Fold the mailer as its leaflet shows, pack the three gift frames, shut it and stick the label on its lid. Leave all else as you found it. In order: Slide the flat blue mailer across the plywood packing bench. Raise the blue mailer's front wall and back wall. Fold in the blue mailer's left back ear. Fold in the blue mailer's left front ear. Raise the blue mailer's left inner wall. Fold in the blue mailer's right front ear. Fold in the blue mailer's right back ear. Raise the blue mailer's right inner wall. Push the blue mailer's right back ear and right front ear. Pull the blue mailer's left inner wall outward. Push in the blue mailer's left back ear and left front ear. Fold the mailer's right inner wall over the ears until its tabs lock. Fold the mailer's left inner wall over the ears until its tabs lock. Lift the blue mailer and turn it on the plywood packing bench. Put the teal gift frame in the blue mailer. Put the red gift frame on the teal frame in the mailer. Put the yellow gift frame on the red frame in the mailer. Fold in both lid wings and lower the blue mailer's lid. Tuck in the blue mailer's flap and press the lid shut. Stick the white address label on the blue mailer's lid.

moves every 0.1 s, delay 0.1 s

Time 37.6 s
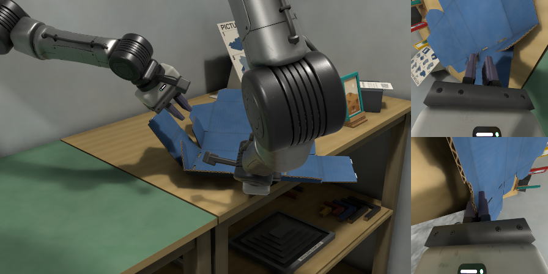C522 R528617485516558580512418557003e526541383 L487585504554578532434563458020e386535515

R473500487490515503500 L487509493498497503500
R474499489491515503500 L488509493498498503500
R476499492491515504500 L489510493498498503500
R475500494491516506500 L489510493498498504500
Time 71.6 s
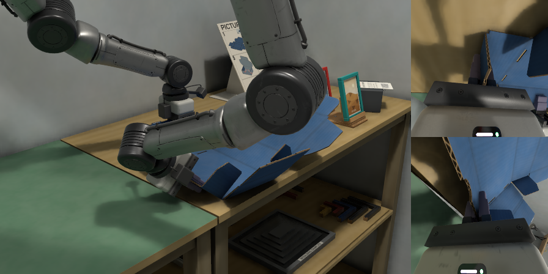C522 R495618478558568544555427541003e531549419 L481617545500600500561499421003e418534508

R500501499500500500500
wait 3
L499500500500499500531
hold
hold
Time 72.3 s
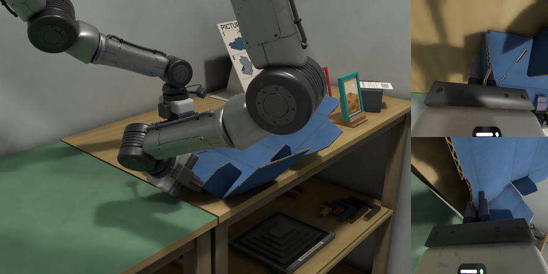C522 R495618478558568545554427541003e531550420 L481617545500600499561499421003e418534508

hold
hold
hold
hold
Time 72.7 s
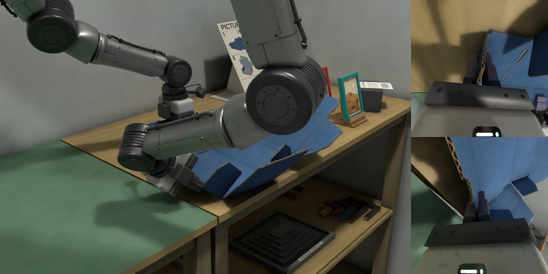C522 R495618478558568545554427541003e531549420 L481617546500600499562499421024e418534508

hold
L501499499
L500491500
L499481500e484501508
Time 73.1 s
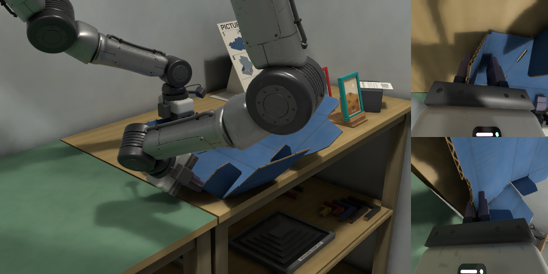C522 R495618478558568545554427541003e531549420 L481617546500600500562499421034e418534508

L499468501
L500459500
L501454499
L502455498
